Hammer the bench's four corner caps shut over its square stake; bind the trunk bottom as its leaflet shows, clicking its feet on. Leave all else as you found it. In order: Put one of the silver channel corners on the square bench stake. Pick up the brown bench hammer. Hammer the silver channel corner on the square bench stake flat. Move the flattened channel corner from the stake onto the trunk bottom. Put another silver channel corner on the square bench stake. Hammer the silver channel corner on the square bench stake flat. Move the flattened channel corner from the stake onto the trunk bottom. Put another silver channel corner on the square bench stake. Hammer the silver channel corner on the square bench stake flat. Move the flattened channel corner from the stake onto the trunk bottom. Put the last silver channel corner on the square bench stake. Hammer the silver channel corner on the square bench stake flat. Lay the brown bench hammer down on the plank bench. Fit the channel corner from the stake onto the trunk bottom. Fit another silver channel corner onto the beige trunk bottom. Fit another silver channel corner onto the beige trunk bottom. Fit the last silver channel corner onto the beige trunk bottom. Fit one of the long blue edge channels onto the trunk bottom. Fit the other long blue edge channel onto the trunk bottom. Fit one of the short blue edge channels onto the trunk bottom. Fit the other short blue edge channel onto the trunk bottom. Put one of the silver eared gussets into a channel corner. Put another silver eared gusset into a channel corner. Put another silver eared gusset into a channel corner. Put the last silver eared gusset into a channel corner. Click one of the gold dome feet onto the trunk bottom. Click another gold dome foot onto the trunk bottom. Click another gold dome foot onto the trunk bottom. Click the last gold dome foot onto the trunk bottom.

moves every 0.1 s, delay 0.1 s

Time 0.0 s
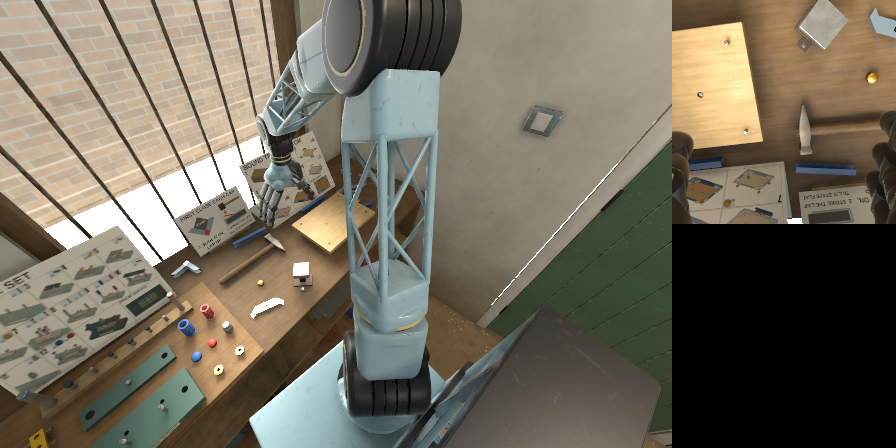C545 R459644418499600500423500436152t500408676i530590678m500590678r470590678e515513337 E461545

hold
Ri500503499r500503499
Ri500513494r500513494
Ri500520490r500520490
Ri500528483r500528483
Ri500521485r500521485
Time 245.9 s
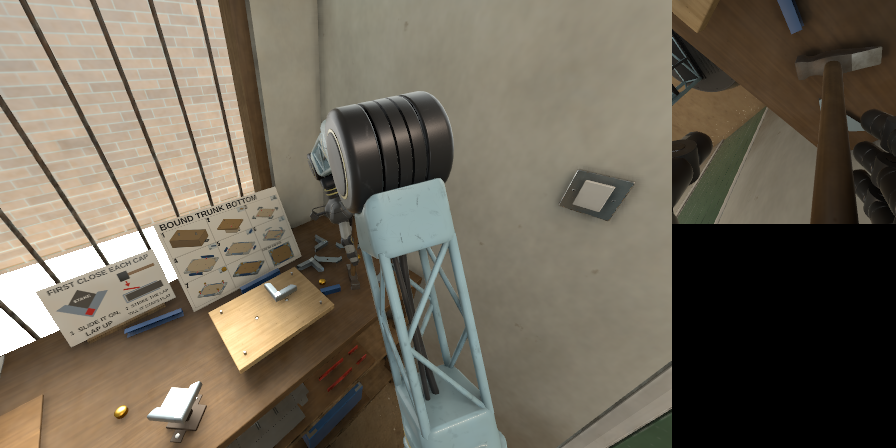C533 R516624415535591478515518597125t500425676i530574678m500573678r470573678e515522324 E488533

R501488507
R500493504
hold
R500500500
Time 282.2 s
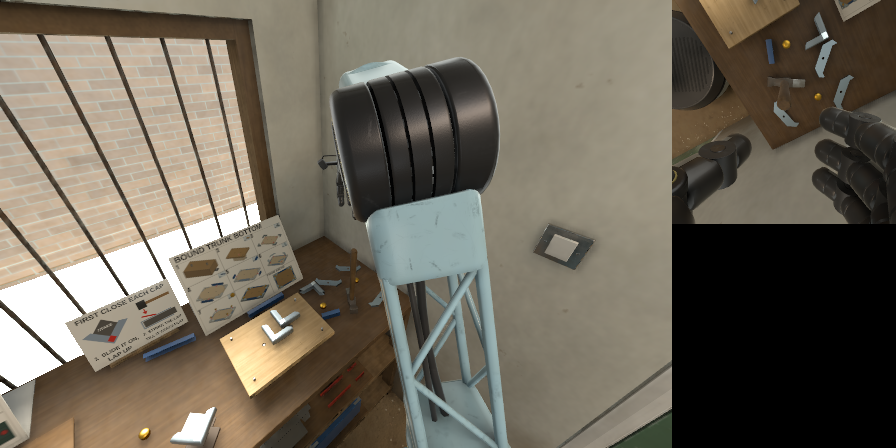C533 R513594423500600500483500599055t500459676i530538678m500538678r470538678e516515308 E488533

R501503501499500500500e507499503
R502503501e507499504
R501503500499500500500e507499503
R500503500e508499503
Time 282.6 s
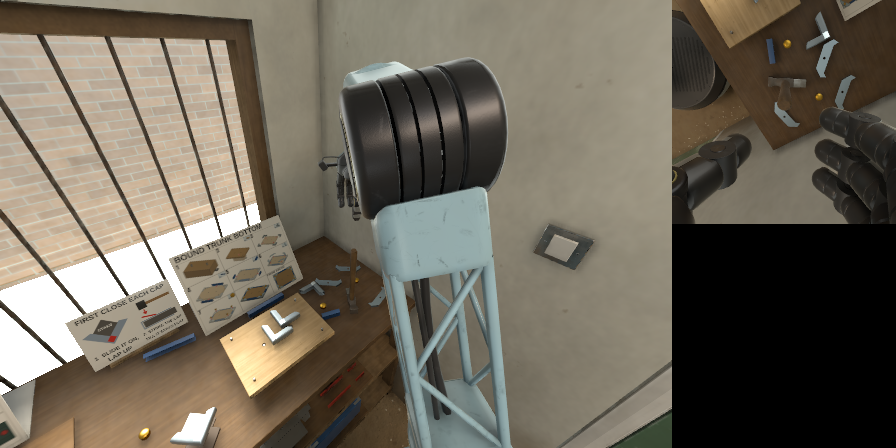C533 R513595423500600499483501599055t500459676i530538678m500538678r470538678e518515309 E488533

R501503500499500500500e509499503
R501503500e510499503
R501502501e511499503
Re511499502
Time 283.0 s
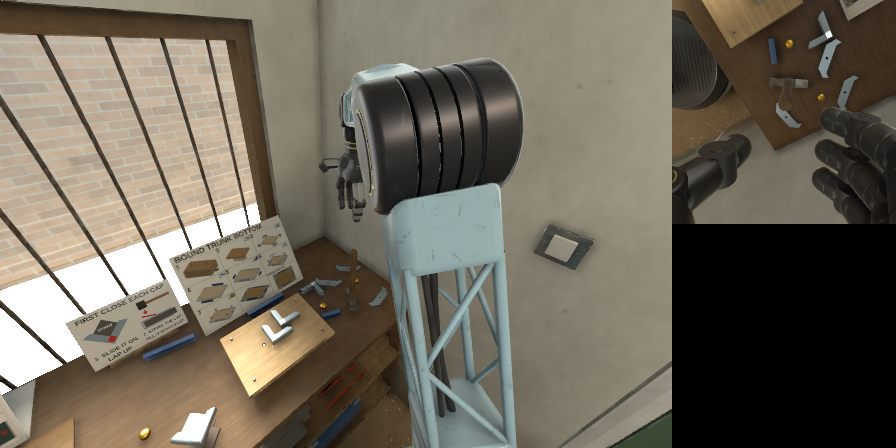C533 R513597423501600498483502599055t500459676i530538678m500538678r470538678e523515311 E488533

R500501500e511499502
Re511499502
Re511499502
Re511499502
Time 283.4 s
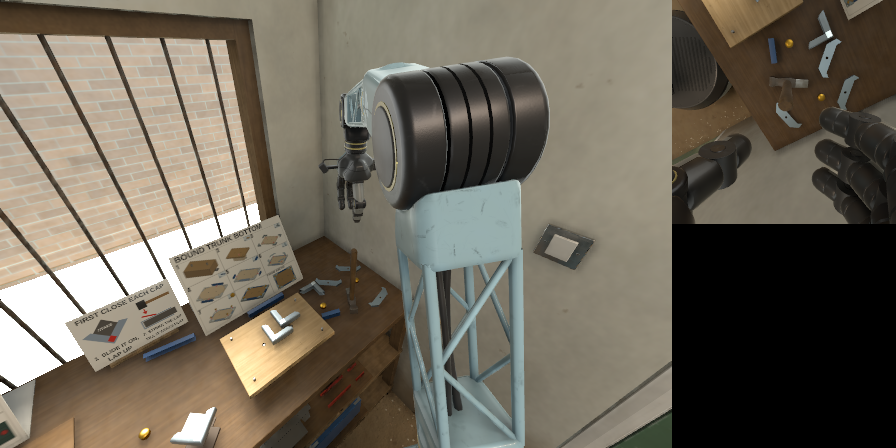C533 R513597423500600498483502599055t500459676i530538678m500538678r470538678e526514311 E488533

R500498500e511499501
R500497500e511498500
R500497499e510498500
R500497499e509498499
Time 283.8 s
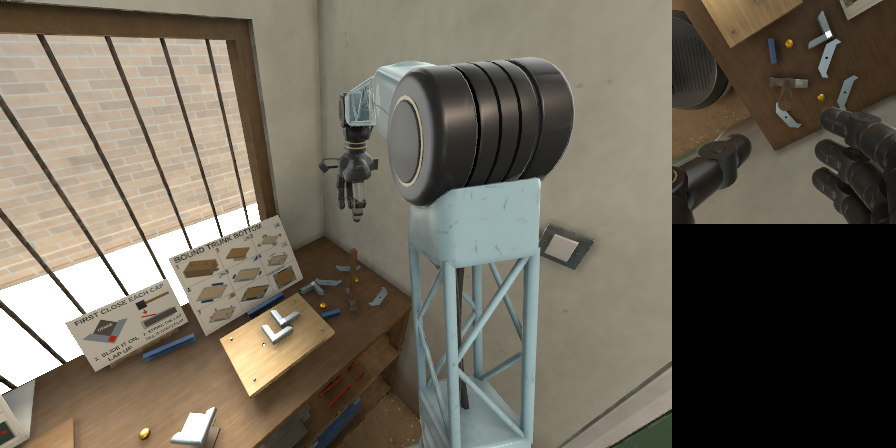C533 R513596423501600498483502599055t500459676i530538678m500538678r470538678e532514312 E488533

R500497499501500500500e509499499
R500497500e508499498
R500497500e507499499
R499497500501500500500e506499499
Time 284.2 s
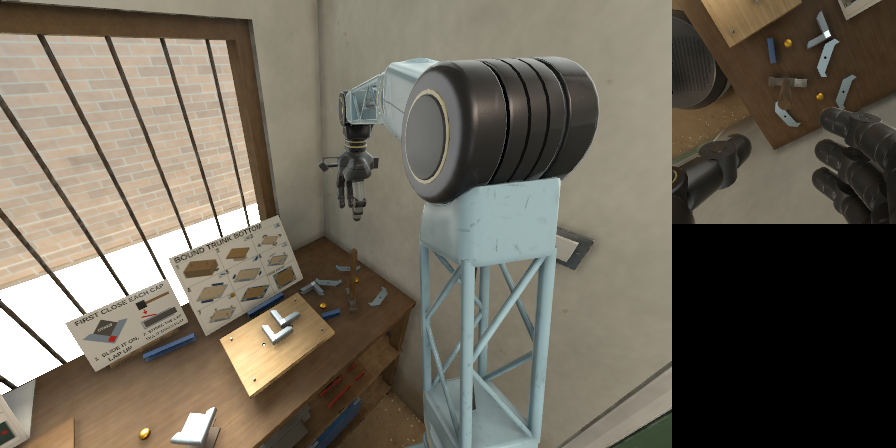C533 R513595423501600499483501599055t500459676i530538678m500538678r470538678e534513311 E488533

R499497499e505499498
hold
R500498500
hold
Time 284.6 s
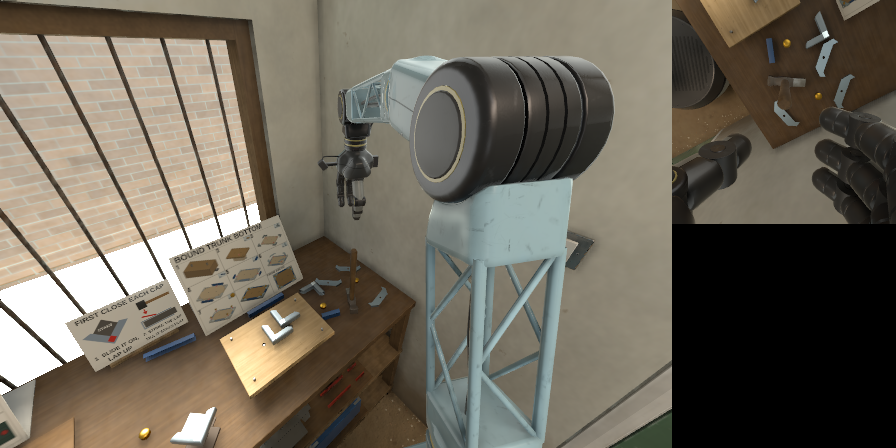C533 R513594423501600500483500599055t500459676i530538678m500538678r470538678e536513311 E488533

hold
hold
R500501500
R500506500e502506499
R500513500e502513499
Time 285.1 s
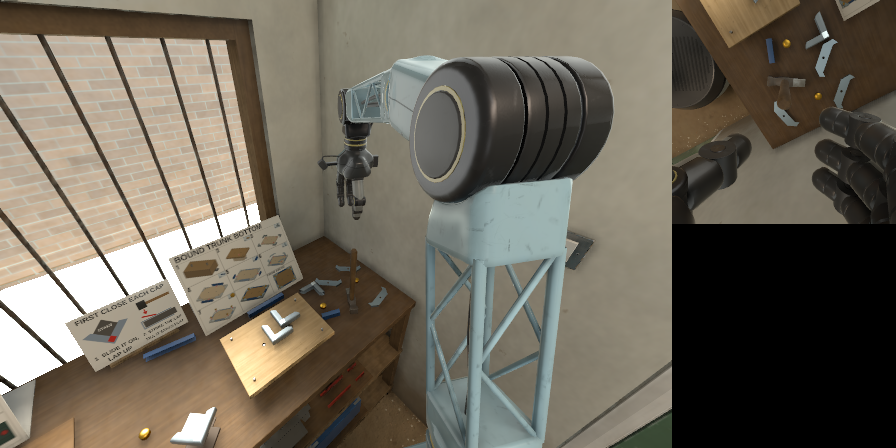C533 R513594423500600500483500599055t500459676i530538678m500538678r470538678e537513311 E488533

R501520500e501519499
R501525500e500521500
R500525500e500522500
R500524500e500522500
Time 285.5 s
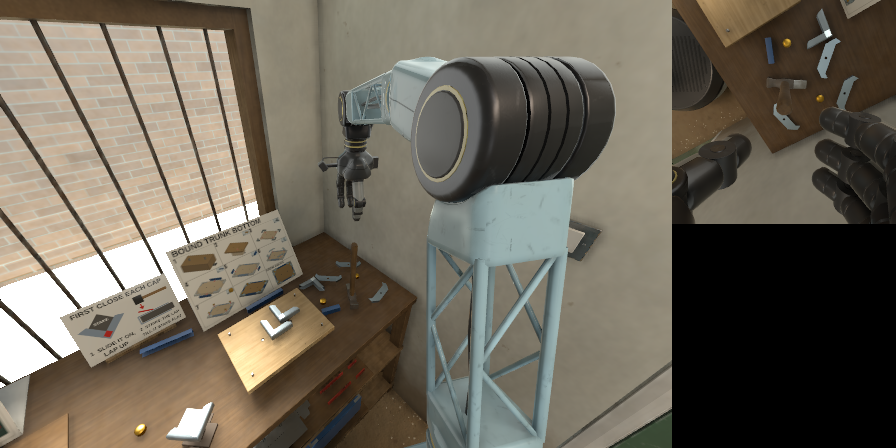C533 R513595423501600500483500599055t500459676i530538678m500538678r470538678e537512311 E488533

R500522500e500521499
R500521500e500521499
R500520500e500521499
R500520500e501521499
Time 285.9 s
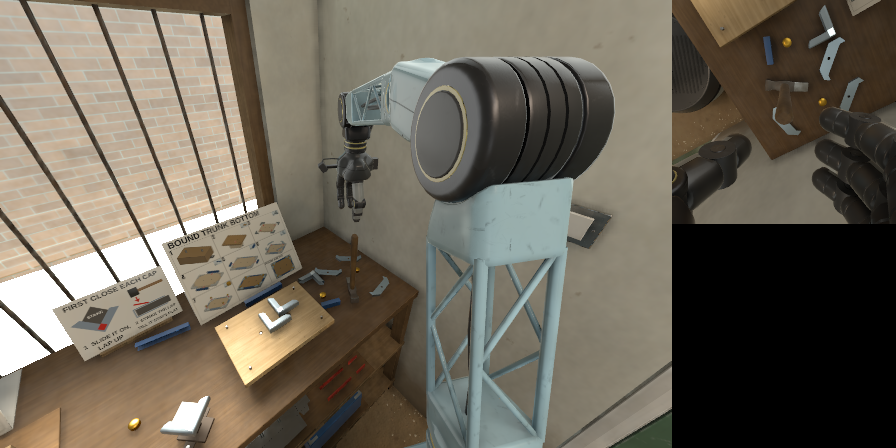C533 R513596423501600500483500599055t500459676i530538678m500538678r470538678e537513311 E488533

R500520500e501521499
R500520500e500521499
R500521500e500521500
R500520500e500521500
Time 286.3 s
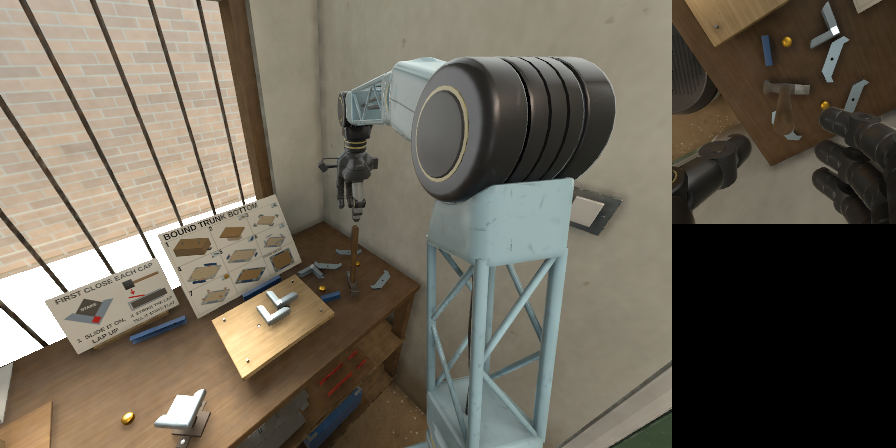C533 R513596423501600500483500599055t500459676i530538678m500538678r470538678e537513311 E488533

R501517500e500521499
R500511500e500518499
R500505500
hold
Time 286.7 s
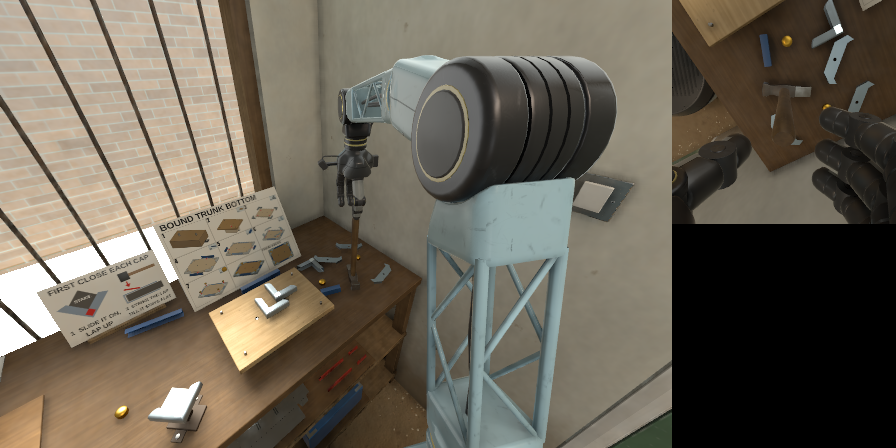C533 R513594423501600500483500599055t500459676i530538678m500538678r470538678e537513311 E488534

hold
hold
hold
R501501499504502495500
R501503499508503490500
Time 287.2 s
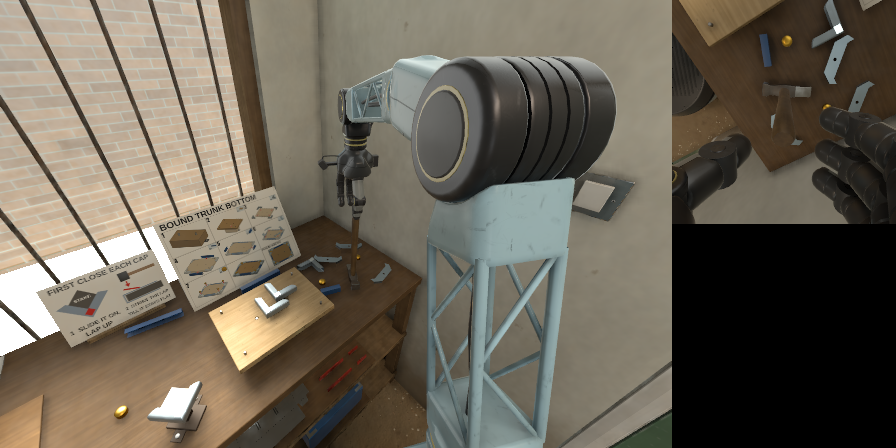C533 R513594423501600500483500599055t500459676i530538678m500538678r470538678e537513310 E488533

R501505498511505484500
R502508498512505481500t500502500i500498500m500498500r500498500
R501514499511504483500i500499500r500499500
R500519499508503489500t500505499i500497499m500497499r500497499
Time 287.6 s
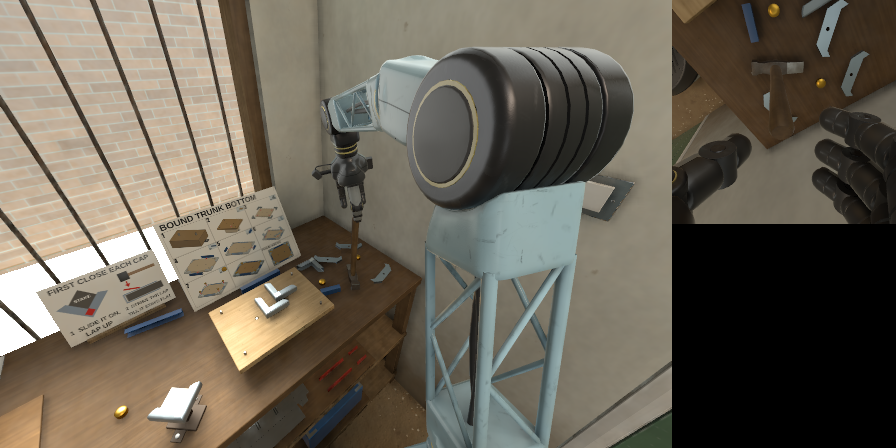C533 R514596423520597512488490599055t500460676i530538678m500537678r470538678e534511305 E488533

R500528500504502494500t500501500i500499500m500499500r500499500
R500534500t500503500i500498500m500498500r500498500
R500536500t500500501i500499500m500501500
R500535500m500501500r500499500
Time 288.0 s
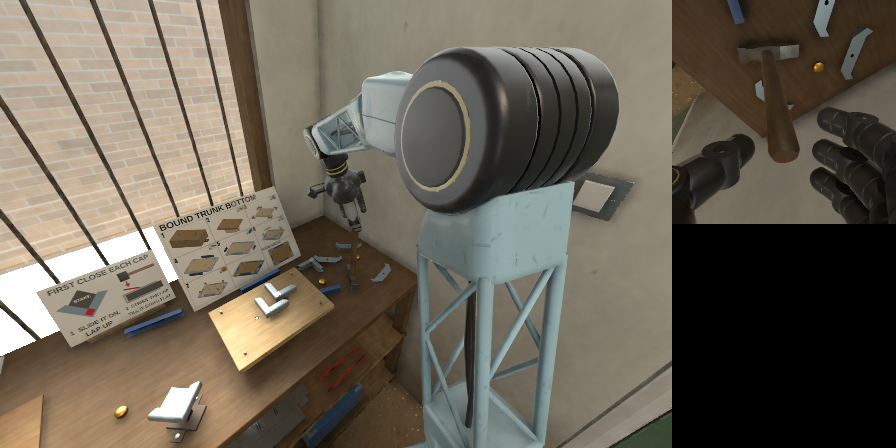C533 R515609423530593518490484598049t500463676i530536678m500535678r470536678e532512306 E488533

R500530499t500499500m500501500
R500523499
R500512499
hold
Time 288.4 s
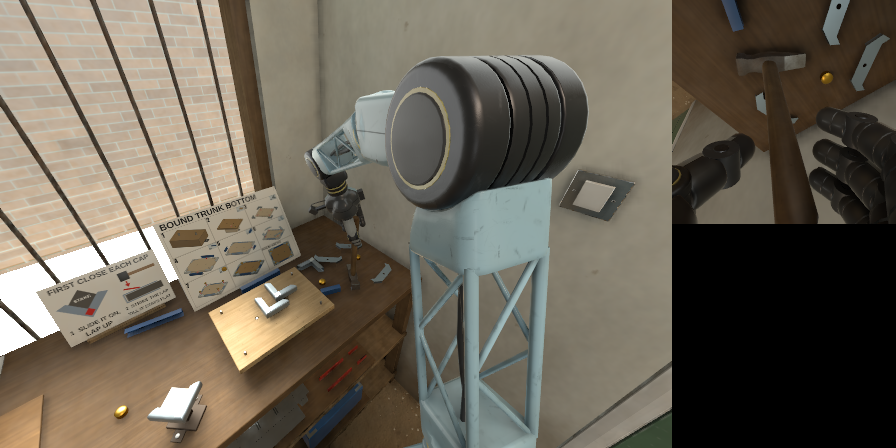C533 R515619423531593518490484598051t500462676i530535678m500536678r470535678e530513309 E488533

R500500500
hold
R501501500
R501507500
R501513500
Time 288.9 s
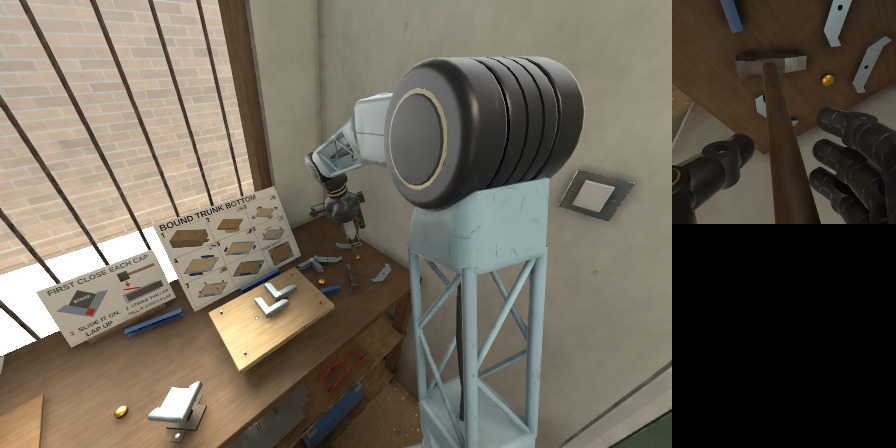C533 R514620423530593519490484598051t500462676i530535678m500536678r470535678e530513309 E488533

R501516500500500501500
R501515500
R501509500
R500504500
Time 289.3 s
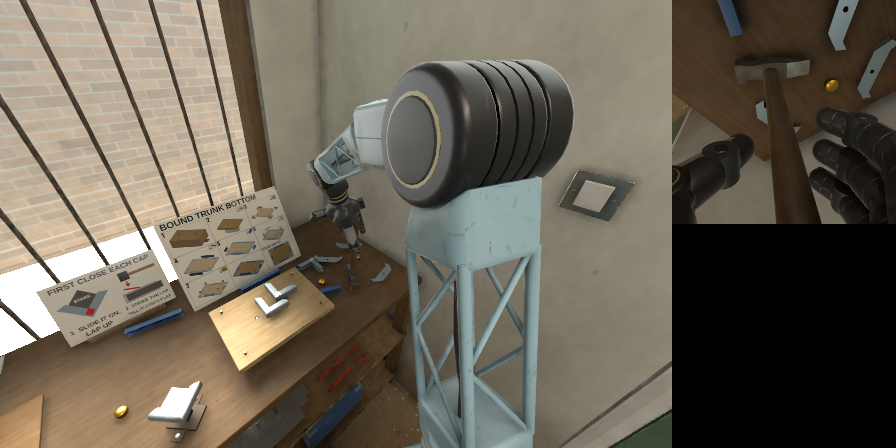C533 R515627423530594518490484598051t500462676i530535678m500536678r470535678e530514311 E488533

hold
Rt500502500i500499500m500498500r500499500
Rt500505500i500495500m500495500r500495500
Rt500505500m500495500
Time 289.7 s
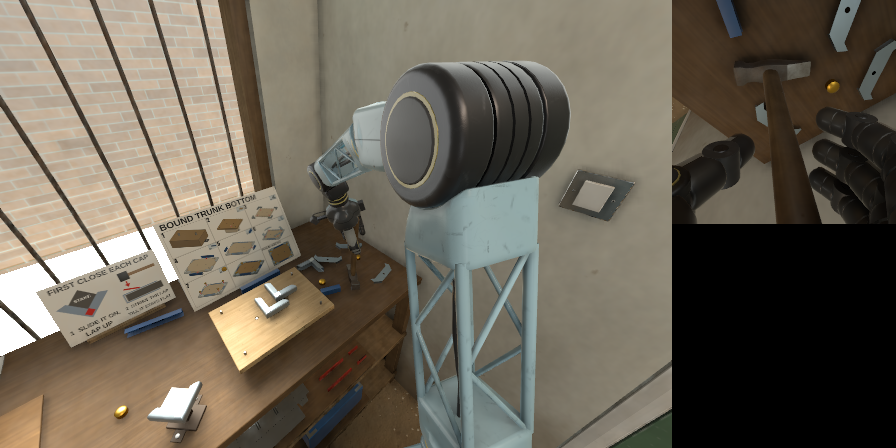C533 R515627423529594519490484598047t500463676i530534678m500534678r470534678e530514311 E488533

Rt500505500i500495500m500495500r500496500
Rt500505500i500496500m500495500r500496500
Rt500505500i500496500m500495500r500496500
Rt500505500i500496500m500495500r500496500
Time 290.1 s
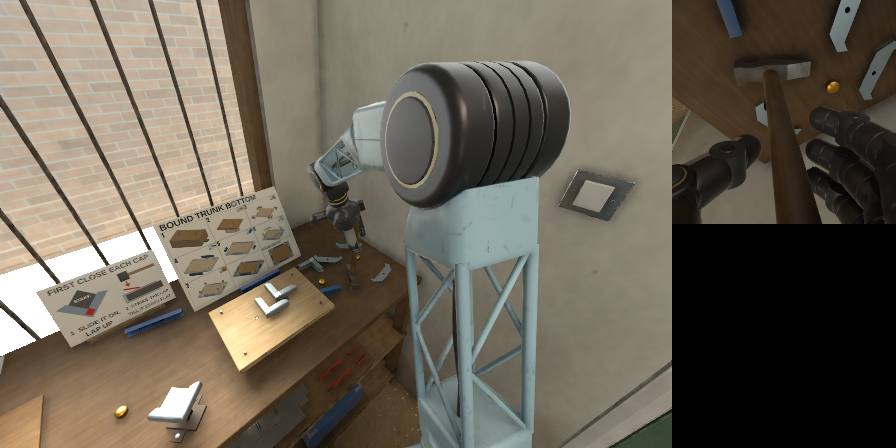C533 R515627423529594519490484598035t500469676i530528678m500528678r470529678e530514311 E488533

Rt500505500i500496500m500495500r500496500
Rt500505500i500496500m500495500r500496500
Rt500505500i500496500m500495500r500496500
Rt500505500i500496500m500495500r500496500
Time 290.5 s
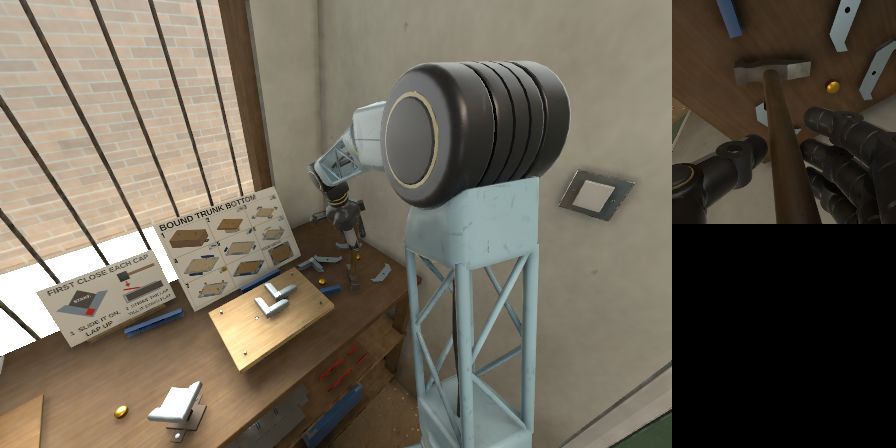C533 R515627423529594519490484598024t500475676i530524678m500522678r470524678e530514311 E488533

Rt500505500i500496500m500499500r500496500
Rt500499500i500496501r500496501
Ri500496500r500496500
Ri500495500r500495500
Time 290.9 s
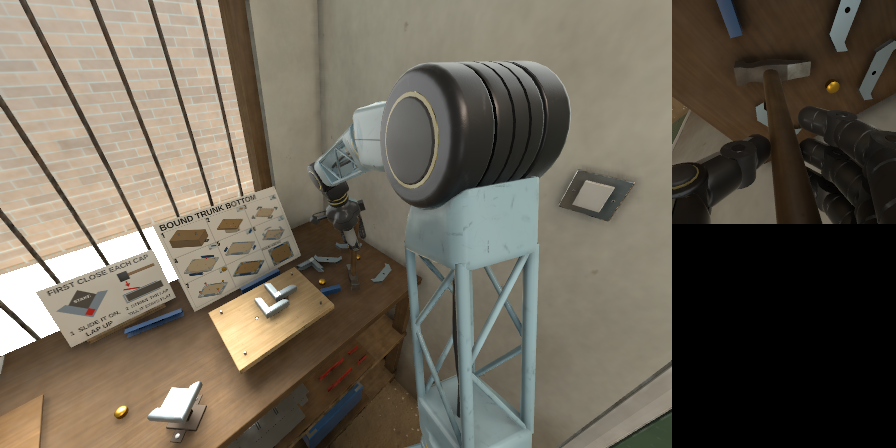C533 R515627423529594519490484598024t500476676i530520678m500523679r470520678e530514311 E488533

Ri500494500r500494500
Ri500495500
Rt500501500i500495500r500495500
Ri500494500r500494500
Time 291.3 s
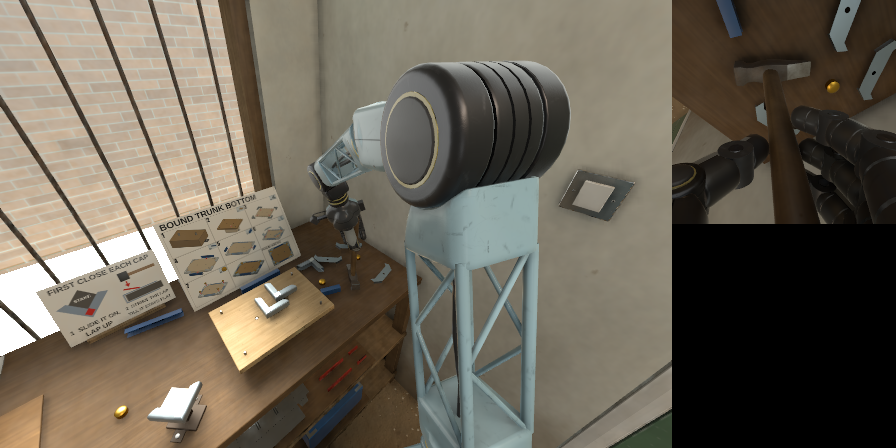C533 R515627423529594519490484598024t500475676i530513678m500522679r470513678e530514311 E488533

Ri500495500r500494500
Ri500499500r500499500
Rt500511496i500496498m500494498r500497498
Rt500520492i500492496m500489496r500493496
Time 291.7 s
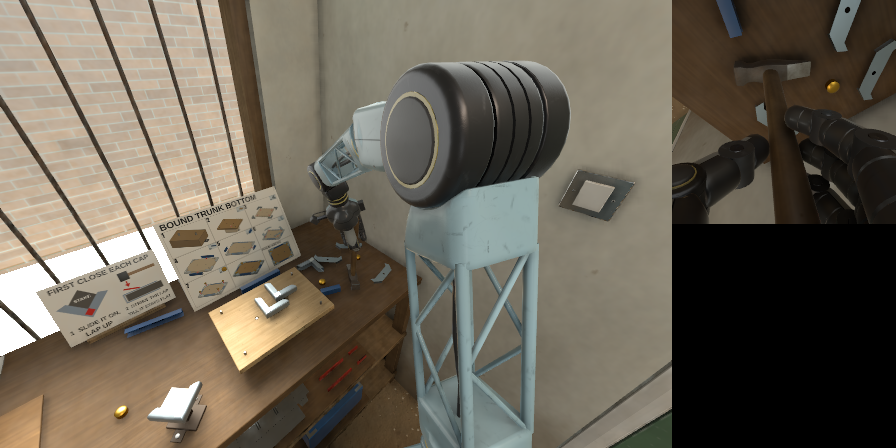C533 R515627423529594519490484598022t500477676i530509678m500522678r470509678e530514311 E488533

Rt500516494i500494497r500494497
Rt500513495i500496498m500488496
Rt500513495i500498499m500485495r500498499
Rt500507498i500499500m500487496r500499500
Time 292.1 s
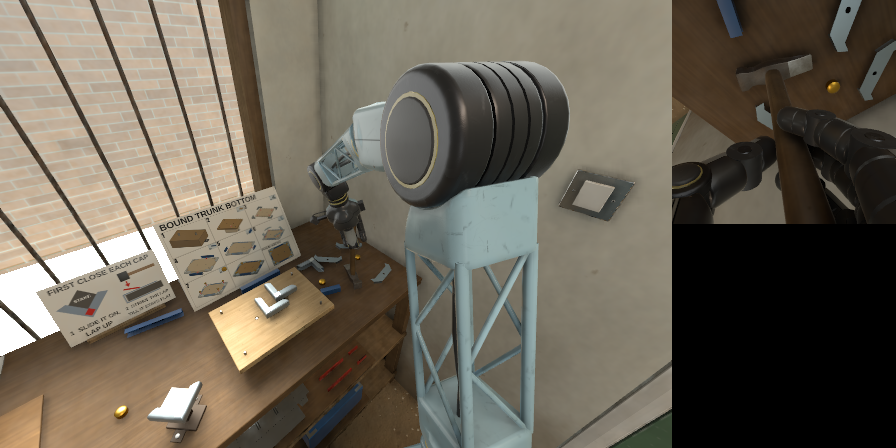C533 R515627423529594518490484598015t500484674i530503675m500522678r470503675e530514311 E488533

Rt500510496i500498499m500485495r500498499
Rt500511496i500497499r500498499
Rt500513495i500496499m500484495r500497499
Rm500483495
Rt500513495r500497500
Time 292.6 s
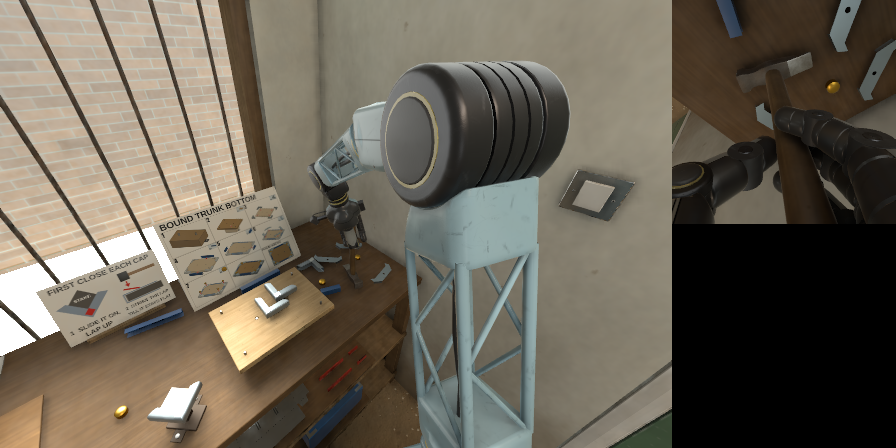C533 R515627423529594518490484598013t500485674i530500674m500521678r470501674e530514311 E488533

Ri500498500m500483494
R500498500m500482494r500498500
R500493500t500514494i500497499r500498499
R500487500
R500482500t500517492i500496498m500480492r500497499
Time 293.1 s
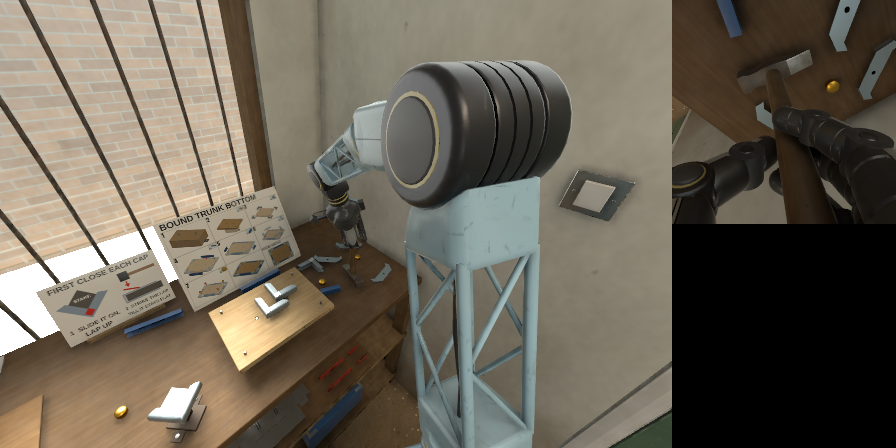C533 R515626423529594518490484598012t500485674i530499674m500520679r470498674e530514311 E488533

R500480500t500520491i500495498m500478491r500496499
R500473500t500519491r500497499
R500467500t500519491m500477491r500497499
R500463499t500519491
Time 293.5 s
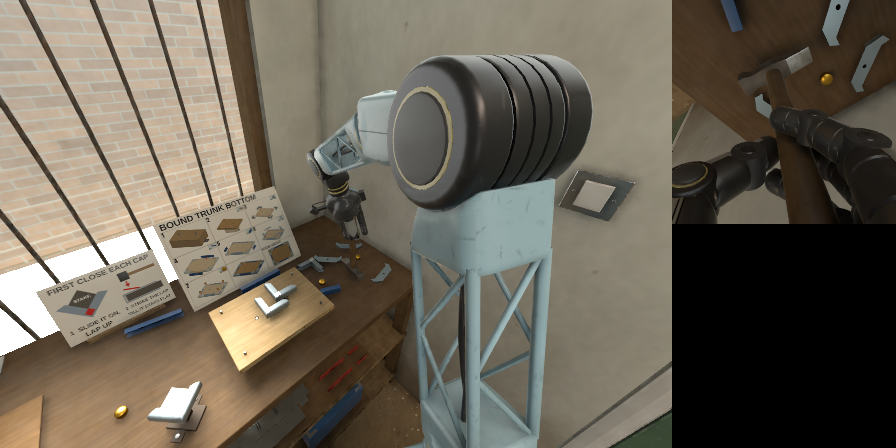C533 R515617423529594519490484598010t500486674i530497674m500520679r470494673e531513308 E488533

R500463500
R500463500
R500464500i500496499m500476490
R500469500
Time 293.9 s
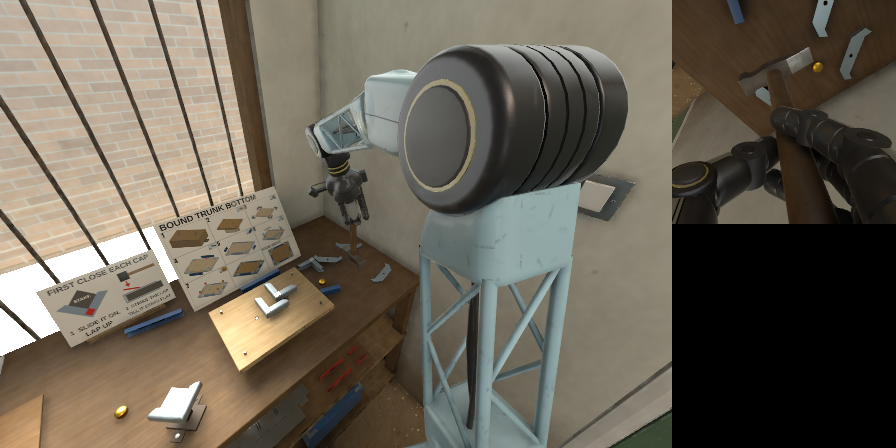C533 R515602423529594519490484598010t500487674i530497674m500520679r470493672e533511304 E488533

R500476500
R500486500
hold
hold
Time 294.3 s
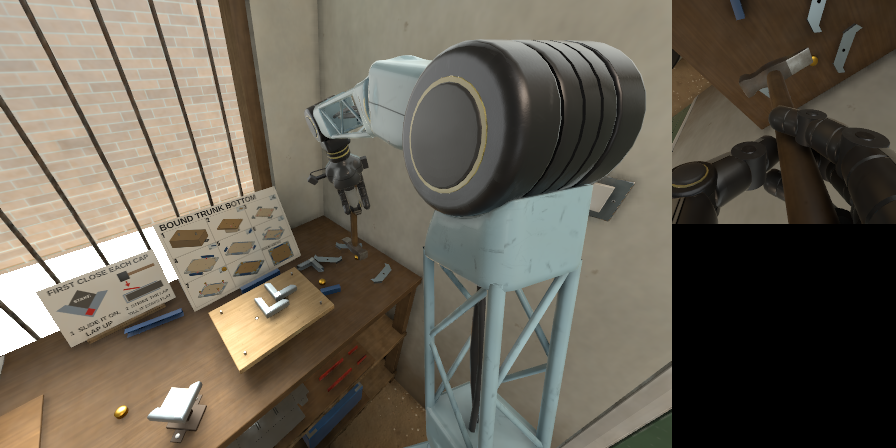C533 R515594423529594519490484598010t500486674i530496674m500519679r470493672e533511303 E488533

hold
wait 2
Rm500475490r500499500 B498500501
B493500505
B485500510
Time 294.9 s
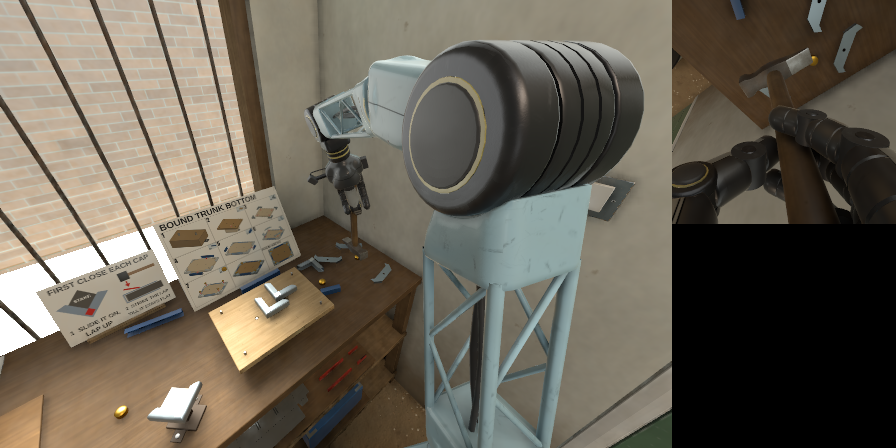C533 R515595423529594518490484598010t500486674i530496674m500519679r470493672e533511302 E488533

B476500516
B468499521
R499498498 B460499526
B453499530
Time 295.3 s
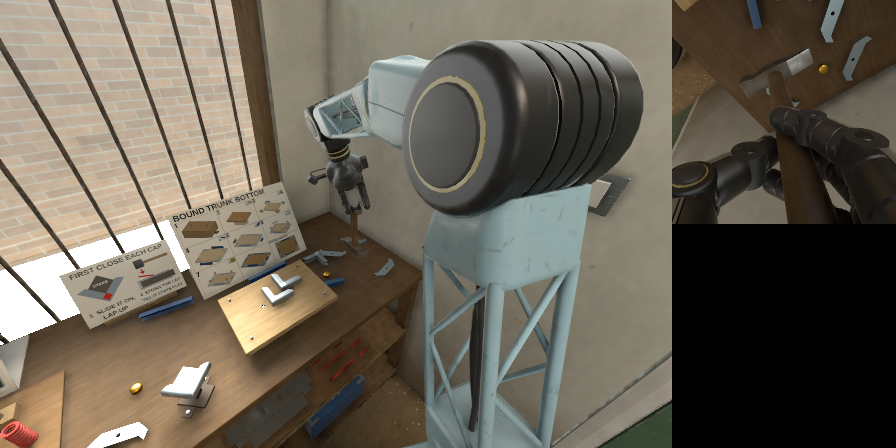C533 R515595423529594518490484598010t500486674i530496674m500519679r470492672e533511303 E488534

B446498534
R500497499 B441498539
Rt500519491m500474489 B436498540
B432497543
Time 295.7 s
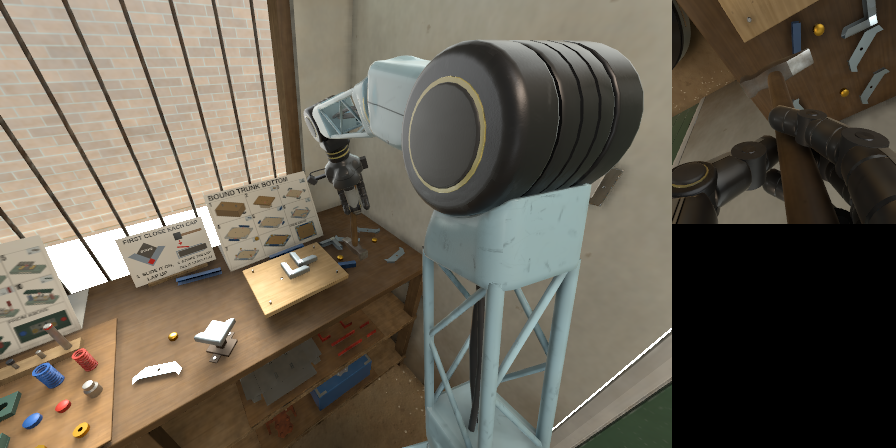C533 R515595423529594518490484598010t500486674i530496674m500519679r470492672e533511299 E488533

R500498499 B428497546
B426497546
B425497547
Rt500519491i500501502m500476489r500499500 B425497548
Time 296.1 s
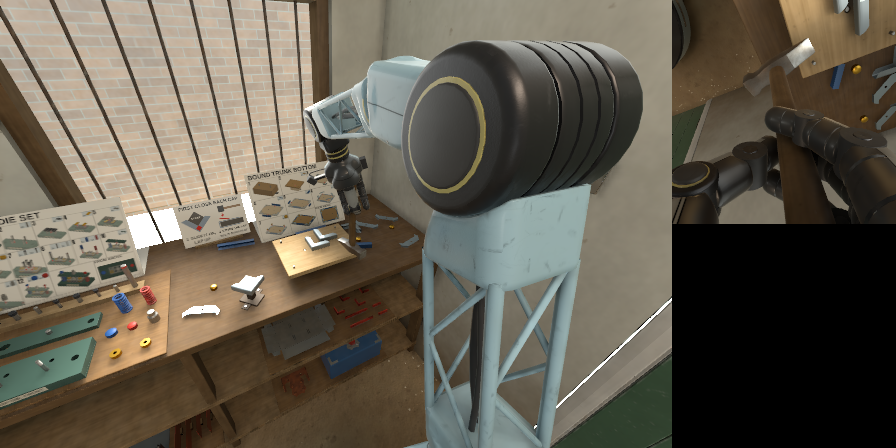C533 R515595423530594518490484598006t500487674i530493672m500517679r470492672e533511303 E488533

B425497547
B427497546
B430497545
B434497542
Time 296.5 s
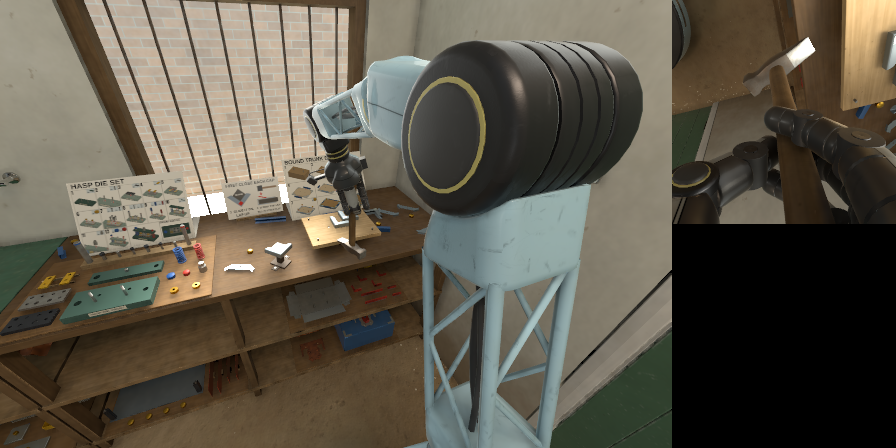C533 R515595423530594519490484598006t500488675i530493673m500517679r470491672e533511299 E488533

B439497539
Ri500502501m500475488 B444498535
B450498530
B457499526
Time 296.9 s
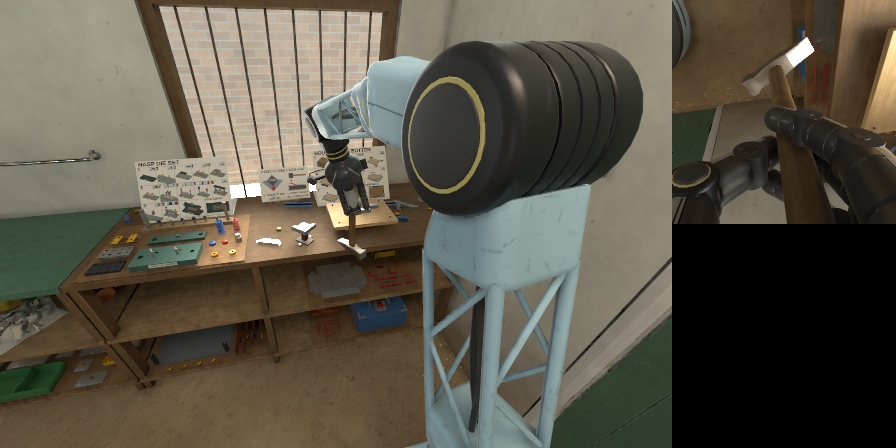C533 R515595423530594519490484598006t500488675i530493673m500517679r470491672e533511300 E488533

B465499522
R501499501 B473499517
Rt500518491i500503502 B481499512
R501498501 B490499506
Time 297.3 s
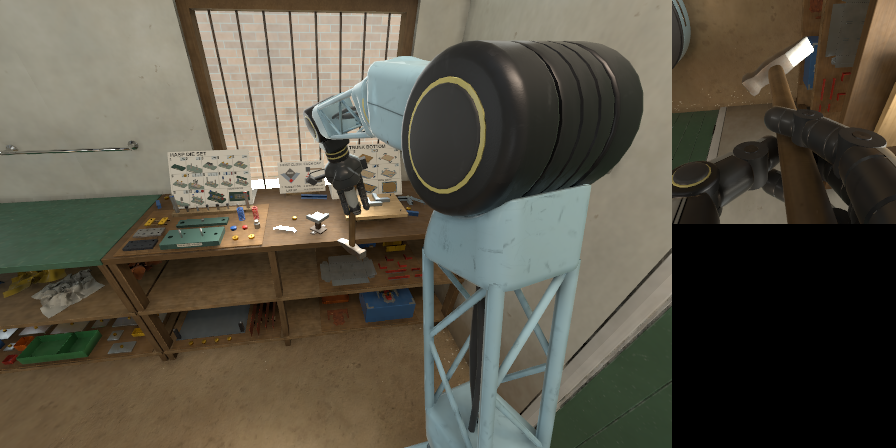C533 R515595423530594519490484598006t500488675i530493673m500517679r470491672e533511302 E488533

hold
hold
hold
Ri500503503m500474487
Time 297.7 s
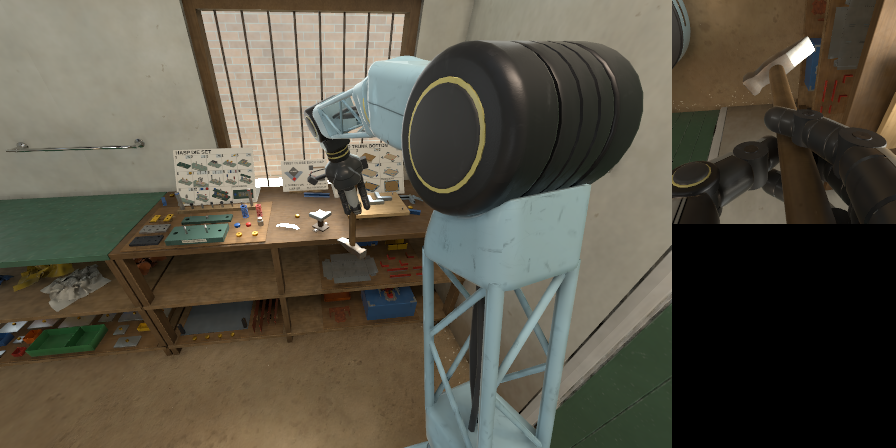C533 R515595423530594518490484598006t500488675i530493673m500517679r470491672e533511303 E488533

hold
hold
hold
R494498508503498502500 B500500500
